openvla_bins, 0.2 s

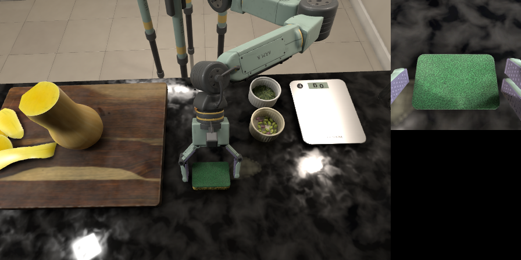R 39 116 588, 3 95 32, -100 2 3, 114. Camera 1516, -4 -46 -89

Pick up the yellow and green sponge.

128 129 128 128 128 128 242
